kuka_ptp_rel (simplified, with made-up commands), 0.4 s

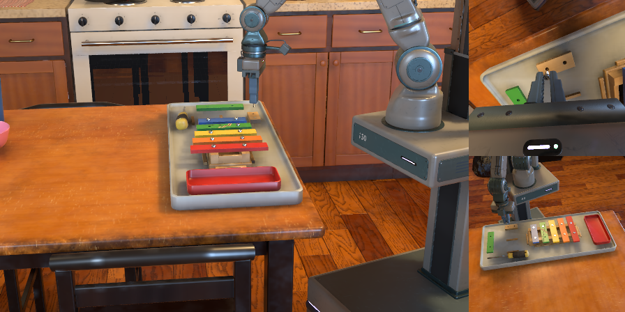R joints 34 21 -2 117 1 42 -1, 410 -256 81, 0 0 -100, 59 81 0, 10. Torso joints 405. Camera 1244 1421 630, -39 -85 -36, -91 42 -1

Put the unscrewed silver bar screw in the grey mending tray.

PTP_REL {A1 0.04, A2 2.19, A3 0.02, A4 0.41, A5 0.19, A6 -2.60, A7 -0.17}
GRIP(0.0)
